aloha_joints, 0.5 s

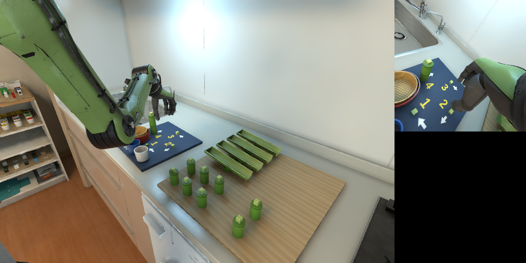R joints 11 12 97 -72 25, 548 -258 164, 3 5 -100, 92 -38 1, 49, tips 15 14 124, 21 79 126, 4 78 125, -12 79 121. Torso joints 924. Base. Camera -266 -493 532, 87 9 -48, 9 -100 -3
[0.187, 0.213, 1.685, -1.251, 0.438, 0.51, 0.015, 0.014, 0.124, 0.021, 0.079, 0.126, 0.004, 0.078, 0.125, -0.012, 0.079, 0.121, 0.924, 0.000, 0.000, 0.000]

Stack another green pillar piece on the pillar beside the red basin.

[-0.071, 0.457, 1.917, -1.359, 0.894, 0.52, 0.015, 0.014, 0.124, 0.021, 0.079, 0.125, 0.004, 0.078, 0.125, -0.012, 0.079, 0.121, 0.924, 0.000, 0.000, 0.000]
